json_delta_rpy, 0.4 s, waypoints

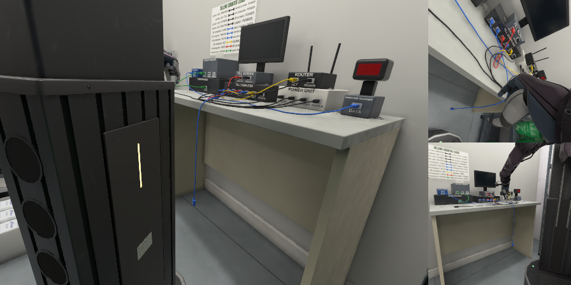R 35 -454 922, -19 26 -95, -82 -57 1, 25, tips 12 14 104, 12 66 105, 5 36 62, -8 34 56, -18 32 49. Base. Camera -382 261 939, 28 -91 -31, -95 -31 6

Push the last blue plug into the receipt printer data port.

{"arm": {"position": {"x": -29.0, "y": 23.6, "z": -62.2}, "rotation": {"roll": 19.2, "pitch": 14.0, "yaw": 14.3}, "thumb": {"thumb_x": 0.1, "thumb_y": -0.2, "thumb_z": 0.0}, "index": {"index_x": 0.0, "index_y": 0.2, "index_z": -0.1}, "ring": {"ring_x": 0.0, "ring_y": -0.1, "ring_z": 0.0}, "little": {"little_x": 0.2, "little_y": 0.0, "little_z": 0.1}}}
